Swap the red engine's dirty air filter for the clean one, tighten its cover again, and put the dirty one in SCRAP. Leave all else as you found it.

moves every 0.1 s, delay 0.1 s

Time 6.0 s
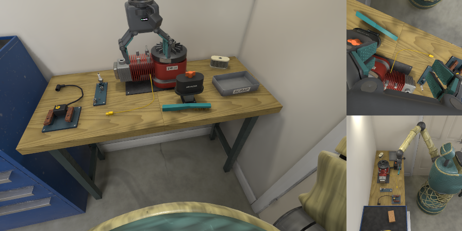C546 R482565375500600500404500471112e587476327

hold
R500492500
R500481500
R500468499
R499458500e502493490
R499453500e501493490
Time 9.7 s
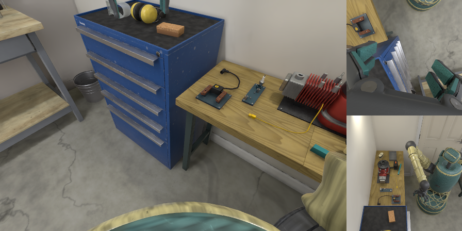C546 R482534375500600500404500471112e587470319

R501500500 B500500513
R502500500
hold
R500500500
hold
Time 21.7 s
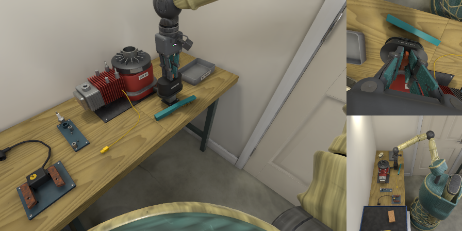C546 R499589393501600500433501426015e599493340

R499498500499446501500e514524513
R499498500499445500500
R498498500499446500500e510522511
R498498500499446500500
R499498500499446500500e509521510
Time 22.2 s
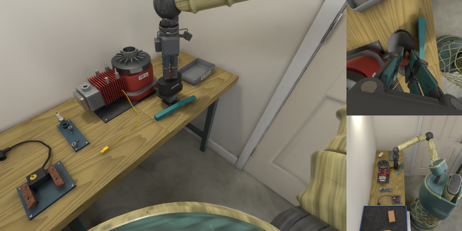C546 R499589393501600501528500404015e606506346

R499498499499446500500
R499498499499446500500e506518508
R499498499499445500500
R499498499499446500500e504517508
R499498499499447500500
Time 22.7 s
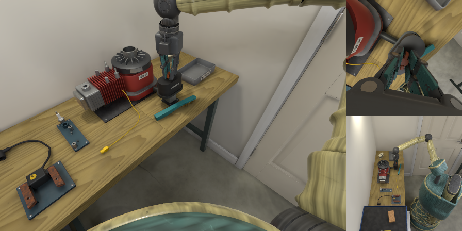C546 R499589393500600501596500473015e610516351

R499498499499448499500e503515507
R499498499499448499500
R499498499500448499500
R500498499500455499500e503511504
R500498499500463499500
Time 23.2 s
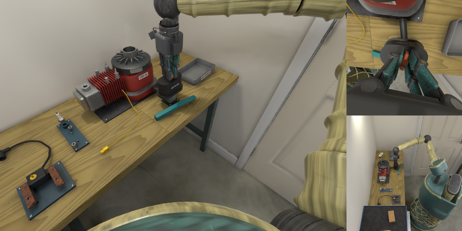C546 R499589393500600500576500565015e612523354

R500498499500476499500
hold
hold
R500498500500500500536
hold
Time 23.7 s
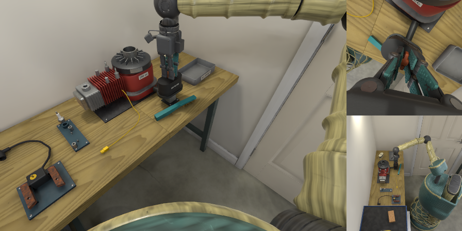C546 R499589393500600500548500588015e613526355

hold
R499500499500500499500
R499500499500501499500
R500500500500512500500
R500500500500526500500e500496498
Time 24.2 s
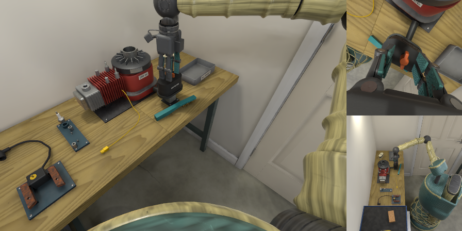C546 R499589393500600500548500588051e612526355

R500499500500538500500
R499499500500547500500e497489496
R499499499500551500500
R500500499500552500500e498486494
R500500500500552500500
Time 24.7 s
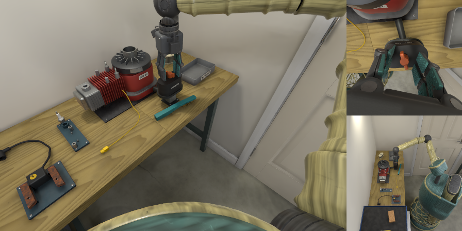C546 R499589393500600500594500534051e611521353

R500500500500552500500e496485494
R499499499500552500500
R499499499500552500500e494484493
R499499500500553500500e494485493
R500500500500554500500
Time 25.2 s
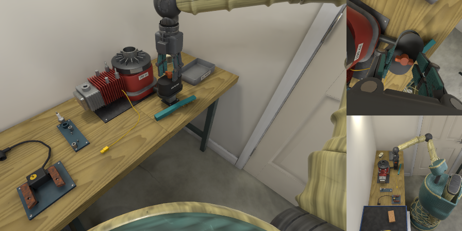C546 R499589393500600500581500441051e609513350

R500500500500554500500e492481492
R500499499500554499500
R500499500500554499500e490480491
R499500499500555500500
R499500500500555500500e488479489
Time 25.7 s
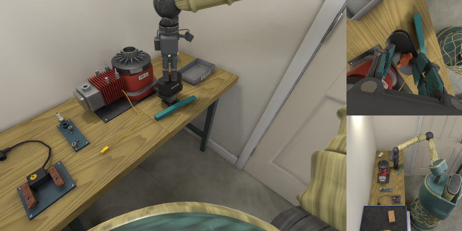C546 R499589393501600500492500400051e605502345

R500499500500555500500
R500499499500555500500e485477486
R500499499501554500500e483477486
R499500500501554500500
R499500500500555500500e477474484
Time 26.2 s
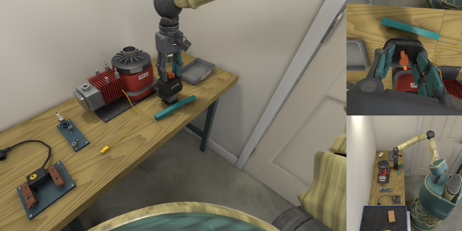C546 R499589393500600500410500456051e597490338

R500499499500555500500
R500500500500555500500e473475482
R500500500500555499500
R500500500500555499500e467476481
R499499499500554500500
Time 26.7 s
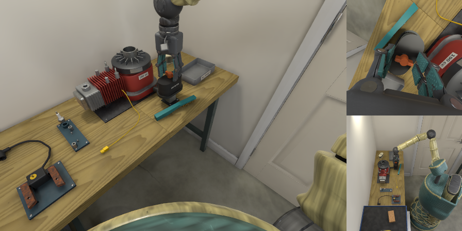C546 R499589393500600500416500554051e582475328

R500500499500554500500e463478479
R500500500501554500500
R499500500501554500500e458482478
R500499500500551499500
R501500500500543500500e465490484
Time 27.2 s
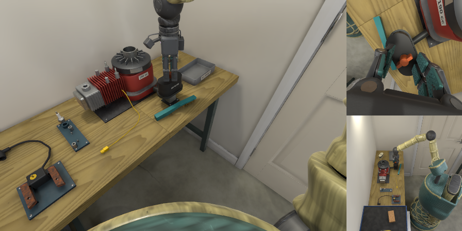C546 R499589393500600501503499600051e562464316

R500500500500530500500
R500499499500514500500
hold
hold
R499500500500500500460
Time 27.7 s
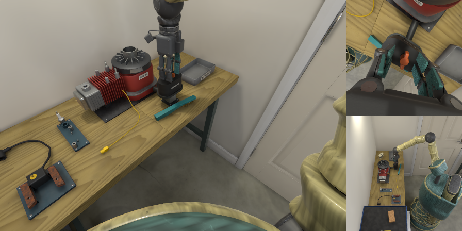C546 R499589393500600500547500588051e551461311

R499500500500500500460
R500500500500499500461
hold
hold
hold
